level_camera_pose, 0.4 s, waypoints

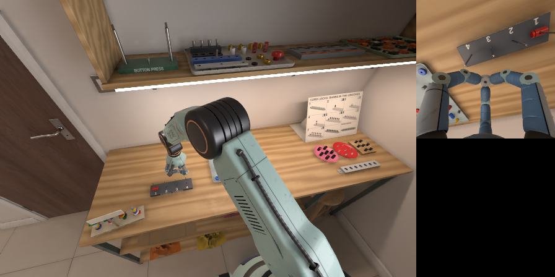R -150 679 440, 0 100 0, -80 0 60, 18, tips 0 -17 132, 14 8 132, -15 8 132. Base. Camera 774, 0 71 71, 100 0 0
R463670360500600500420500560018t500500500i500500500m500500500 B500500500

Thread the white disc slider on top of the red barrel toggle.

R440670348500600500407500537003t500504498i494497497m505497497
